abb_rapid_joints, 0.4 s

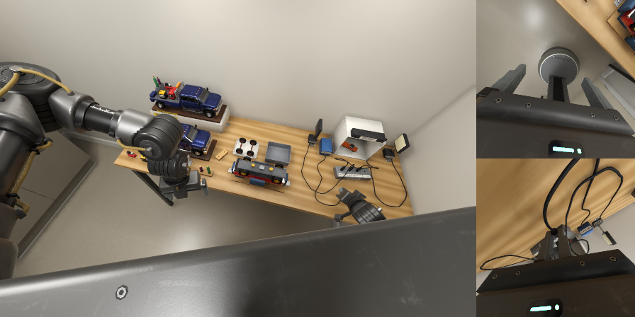R joints -30 47 -16 101 17 -31 -99, 352 -522 52, 68 -25 -68, 58 75 30, 11. L joints 88 15 -113 125 -71 -15 -162, 365 127 226, 0 0 -100, 0 -100 0, 110. Torso joints 929. Base. Camera 118 -10 811, 53 -8 -85, -14 -99 0
T_ROB_R: MoveAbsJ [-30.0,46.9,-16.2,100.5,16.9,-31.1,-99.5], vmax, fine, tool0;
T_ROB_R: g_MoveTo 10.9;
T_ROB_L: MoveAbsJ [88.1,15.4,-113.4,125.3,-71.1,-15.1,-162.2], vmax, fine, tool0;
T_ROB_L: g_MoveTo 110.0;
Set_torso [929.5];
Set_base [0.0,0.0,0.0];

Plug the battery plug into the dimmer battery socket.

T_ROB_R: MoveAbsJ [-32.0,45.0,2.0,96.7,-3.2,-25.7,-47.5], vmax, fine, tool0;
T_ROB_R: g_MoveTo 0.0;
Set_base [0.1,0.0,0.0];
